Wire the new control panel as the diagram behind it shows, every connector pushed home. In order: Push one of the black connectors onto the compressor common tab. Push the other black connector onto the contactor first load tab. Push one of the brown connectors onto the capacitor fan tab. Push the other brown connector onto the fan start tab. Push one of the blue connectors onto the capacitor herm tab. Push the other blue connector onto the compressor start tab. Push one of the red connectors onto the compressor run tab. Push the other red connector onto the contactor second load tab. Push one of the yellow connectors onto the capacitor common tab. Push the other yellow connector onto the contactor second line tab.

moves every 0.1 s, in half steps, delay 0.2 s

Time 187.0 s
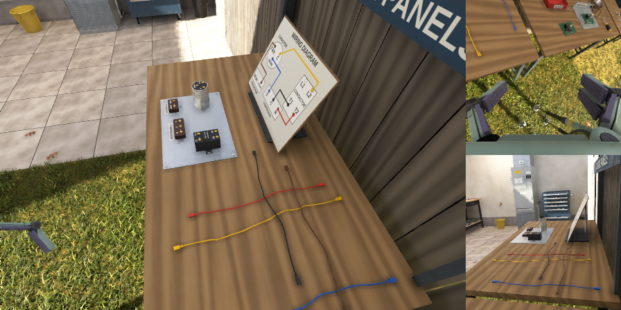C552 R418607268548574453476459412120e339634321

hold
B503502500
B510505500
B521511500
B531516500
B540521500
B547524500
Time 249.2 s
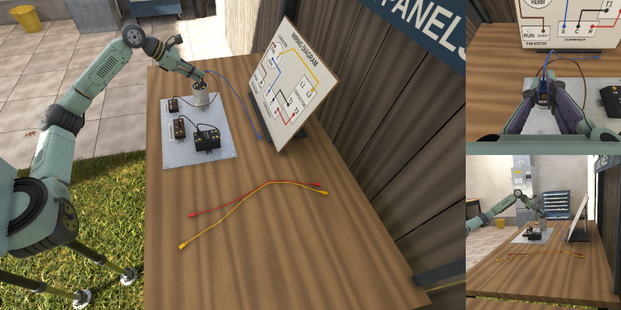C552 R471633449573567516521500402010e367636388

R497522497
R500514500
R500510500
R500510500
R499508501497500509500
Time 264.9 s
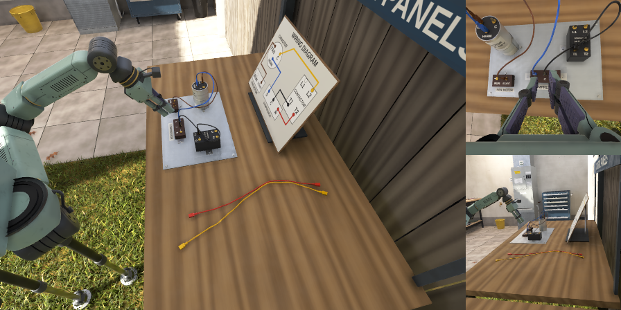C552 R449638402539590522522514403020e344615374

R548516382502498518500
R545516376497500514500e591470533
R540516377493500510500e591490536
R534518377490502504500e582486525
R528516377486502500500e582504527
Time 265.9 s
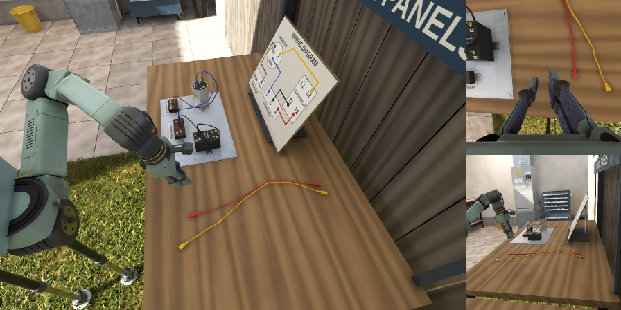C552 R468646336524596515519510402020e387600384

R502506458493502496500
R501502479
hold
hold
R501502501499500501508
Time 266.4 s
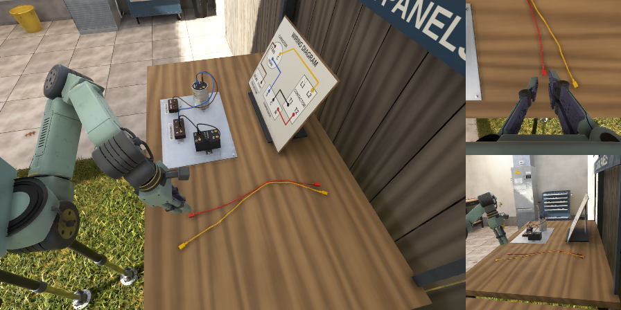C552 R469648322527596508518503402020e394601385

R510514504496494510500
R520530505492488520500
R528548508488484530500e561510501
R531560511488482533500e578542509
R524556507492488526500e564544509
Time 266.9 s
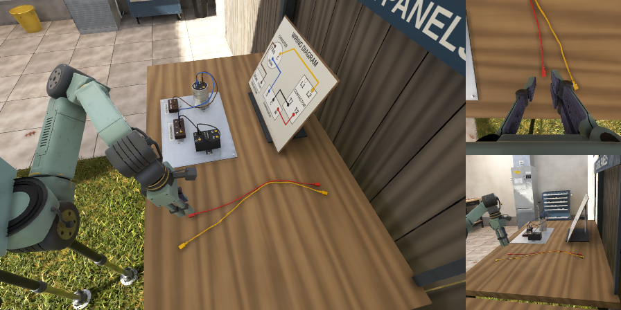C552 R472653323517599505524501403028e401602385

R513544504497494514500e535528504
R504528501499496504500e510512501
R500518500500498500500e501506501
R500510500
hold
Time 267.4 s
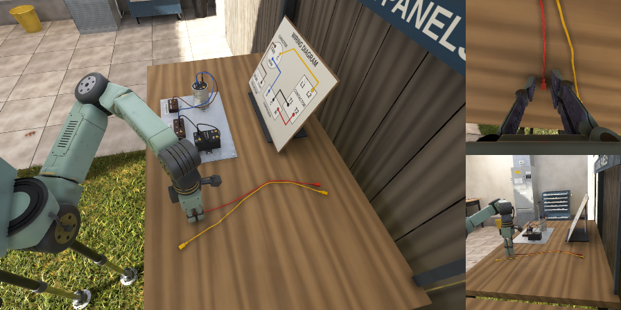C552 R476665325500600499532500405028e411609387

hold
hold
R500498500500500500472
hold
R500500500
hold
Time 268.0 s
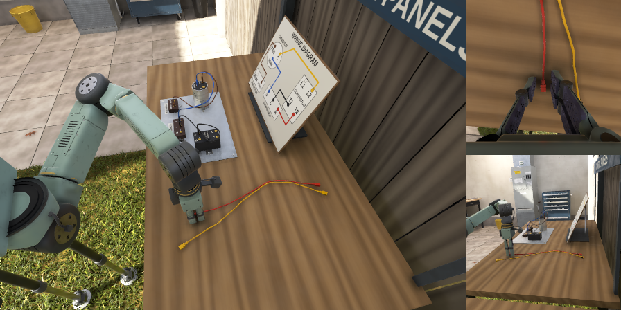C552 R476666325500600500532500405026e411609387

hold
hold
hold
hold
hold
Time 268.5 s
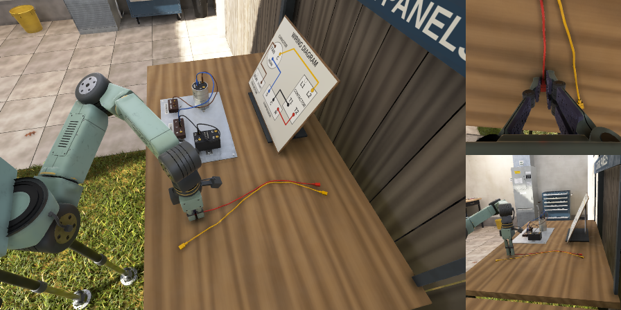C552 R476666325500600500532500405010e411609387

hold
R500478503
R497452509
R495426526504502499500
R491416547511502497500
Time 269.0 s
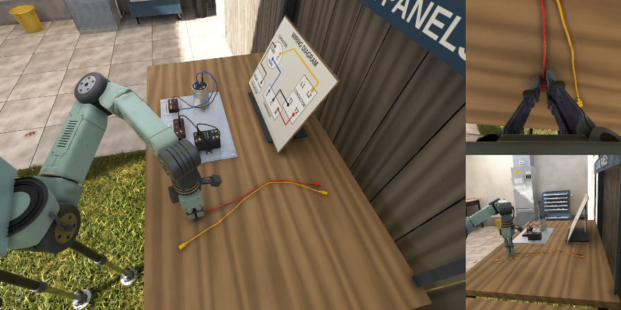C552 R476661326500600500532500405009e409607386

R484428577515502493500
R480448601518504490500
R476468613518506484500
R474478618517506477500
R472484621515506470500e368536494
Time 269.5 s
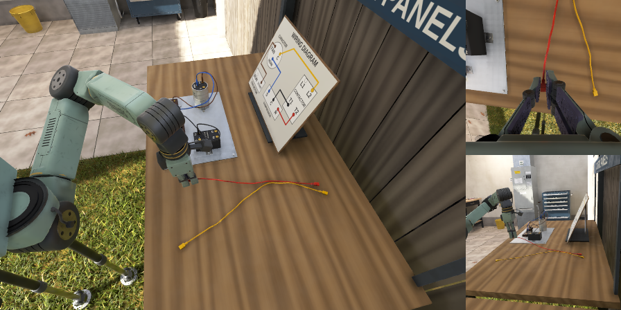C552 R472644347509599513529509405009e392604386

R472484618514506466500e363550486
R470482619509508459500e368590483
R470486619505510455500
R470490619504508453500
R472498615501508453500
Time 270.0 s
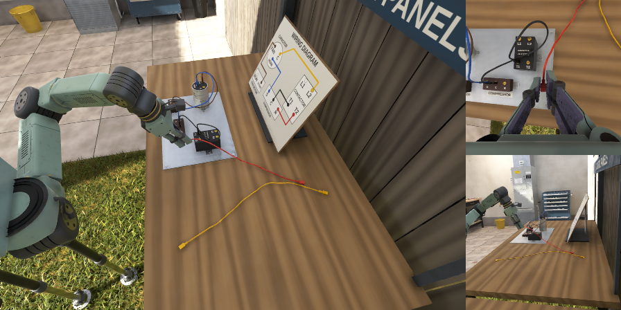C552 R464639380544588519526508404009e357625383

R474524604500508458500
R480548581500506466500
R489556548500504477500
R496548521
R500536506
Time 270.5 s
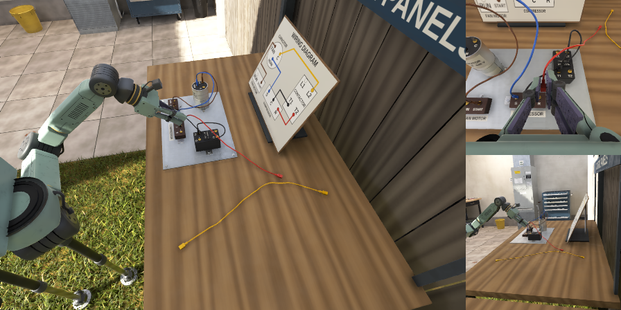C552 R457647404572568515521500402009e344659373

R500524500500500500500
R500512500
hold
hold
R496508499
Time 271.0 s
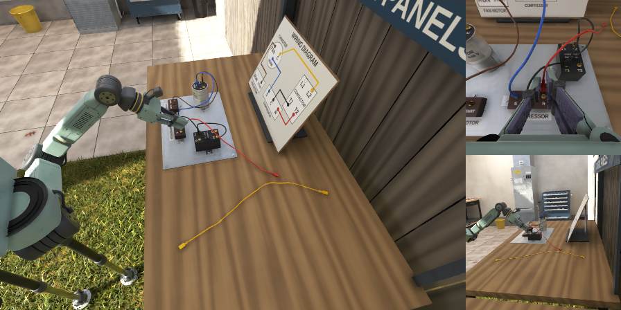C552 R457652405573567516521500402009e344664370

R491516497
R493516499
R497512500
R500510500
R499508499499500501500
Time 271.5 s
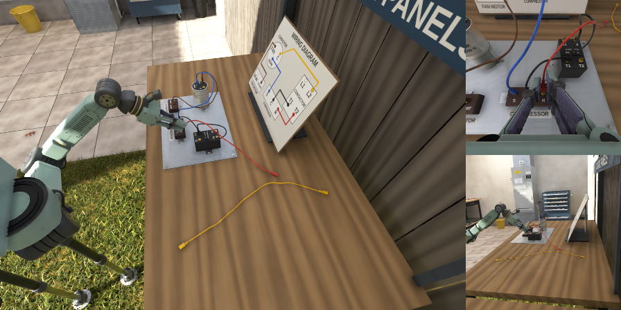C552 R456655405573567515521500402009e343667368

R497504500499500507500
R494500500497500514500
R490498499496500518500
R487498499496500518500
R489500500497498520500
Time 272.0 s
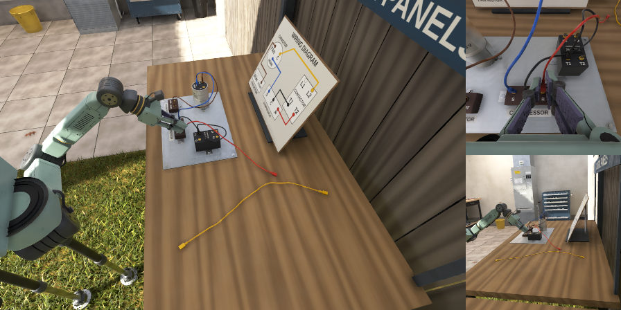C552 R456656404568572514520500402010e343662371

R490500499496498521500
R492500500495500520500
R493500499496500518500
hold
R496500499500500506500
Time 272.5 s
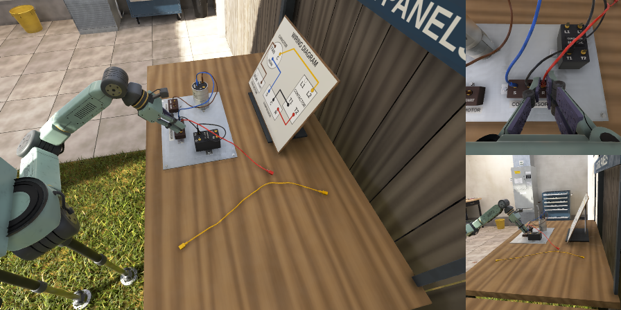C552 R454656404555583511521499402010e346651376

hold
hold
hold
R500504500
R501508501
R501514501
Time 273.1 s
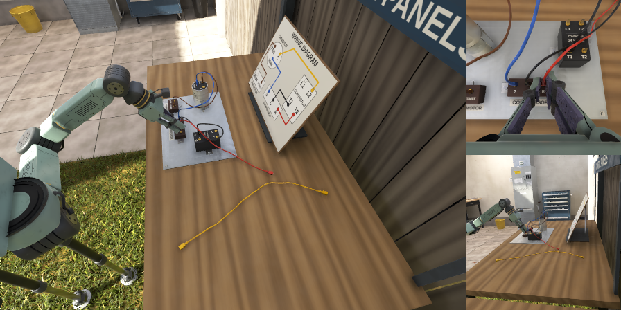C552 R454656404554584512521500402009e346650376

R501520501
R501522501
R501524501
hold
hold
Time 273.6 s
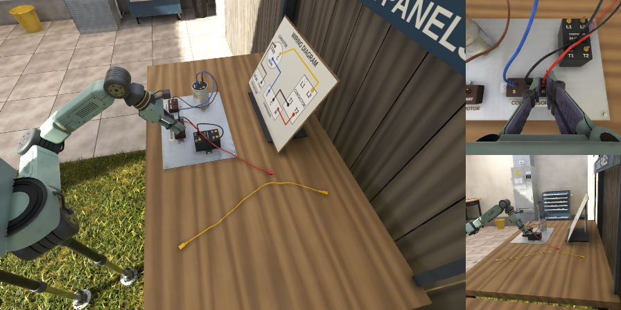C552 R454657404554583512521500402009e346652376

hold
R501510501499500501500
R501500501
R501498501500500500500
hold
hold
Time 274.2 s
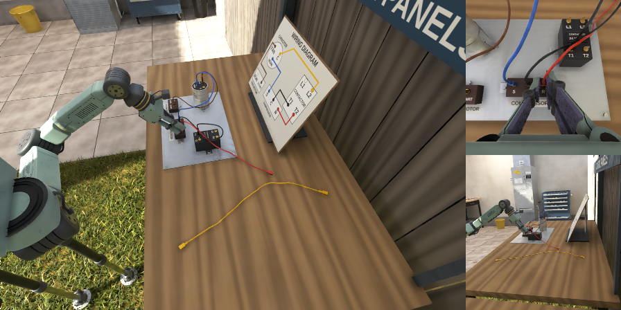C552 R454657404554583511521500402009e346652376

R501498501500500500510
hold
hold
hold
R494490497
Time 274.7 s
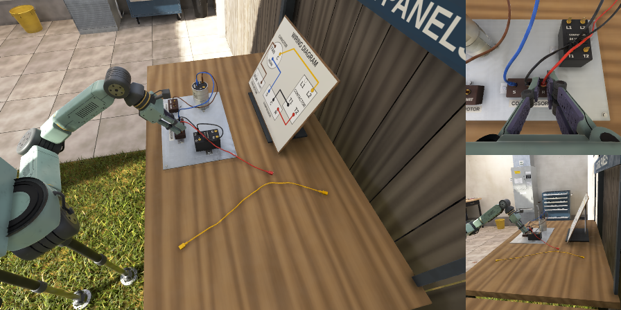C552 R454657404554583511521500402019e346652376

R483472495
R470446493501492499500
R460420489501478496500
R480410480497462492500
R527416470496450487500
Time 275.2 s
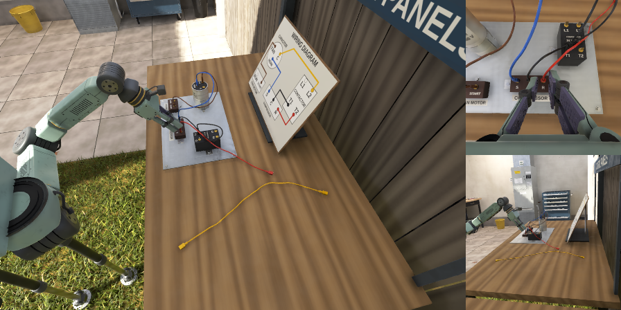C552 R450648403555583515526500403019e342645374

R565436463493442485500
R582456457490440482500
R586474455486440478500
R586490455481442476500e578436532
R582502457477444475500e585450530
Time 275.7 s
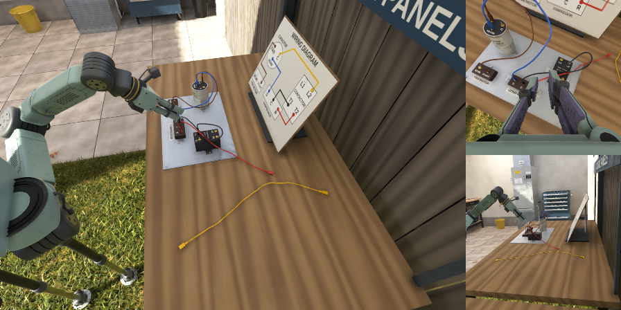C552 R459631395553578535564490424020e348627378

R580510458471442475500
R580516458469442475500
R580522458464442476500
R577526458460444478500
R577528458457444481500
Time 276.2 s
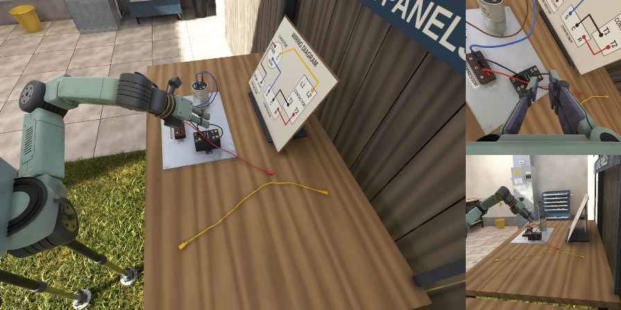C552 R482632383547576545588461473019e372612386

R579530460456444485500
R580530458455446489500
R586532455452444492500
R589534455450446496500
R587532457453452499500
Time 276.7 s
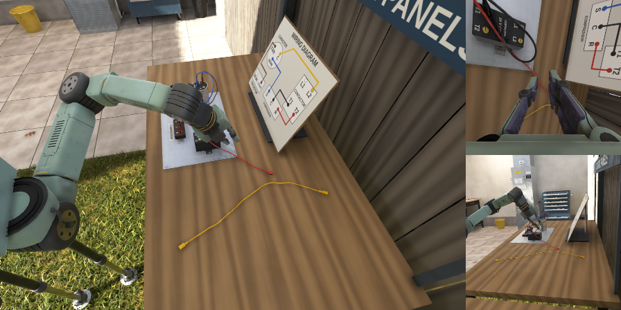C552 R506640371536587533576452544020e408610387

R580530458462460502500
R565524465472470503500
R544516478483482500500
R524508490490490499500
R508502497
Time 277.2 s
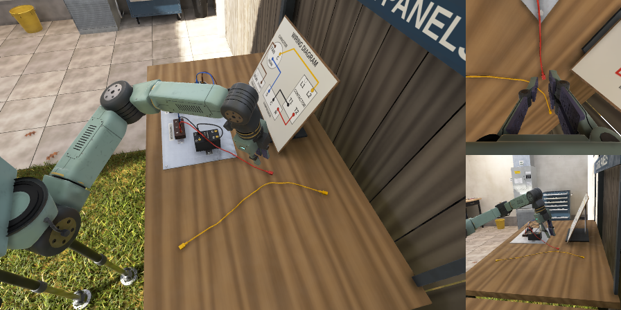C552 R527648360525596512552476582019e431614382

hold
hold
hold
R506514506496496510508
R510530510489490520500
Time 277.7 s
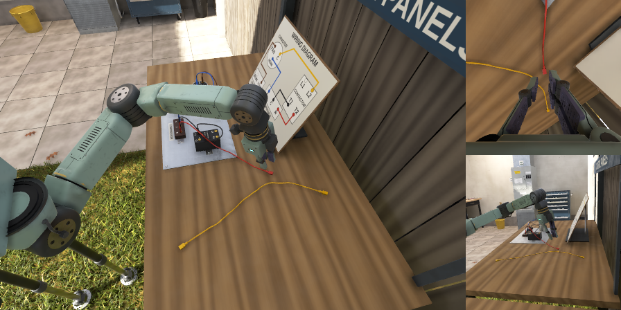C552 R529649359525596510549478584020e431614382

R516550513486484528500
R516560515488482530500
R514556511489486523500e541504476
R507540507494494511500
R501524504499498504500
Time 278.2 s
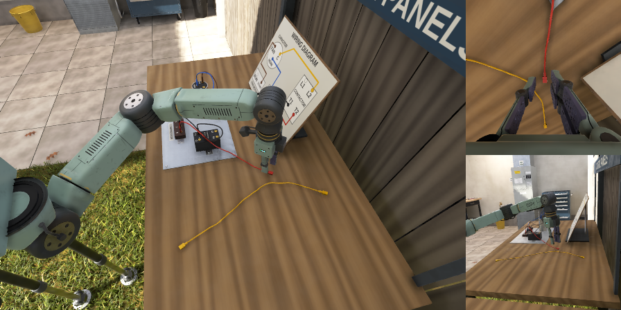C552 R532660362503600502541497591028e444617376

R500518500
R500512500
hold
hold
hold
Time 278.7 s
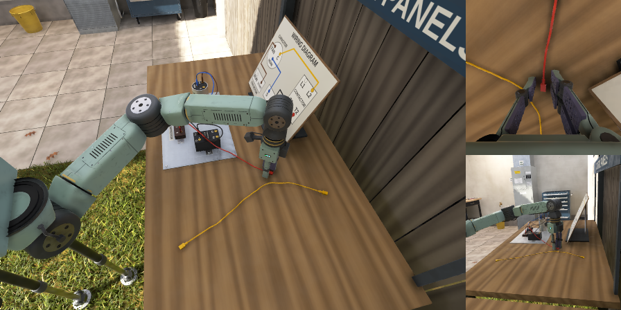C552 R533666363500600500540500592027e444619376

R500500500500500500472
hold
hold
hold
hold
hold
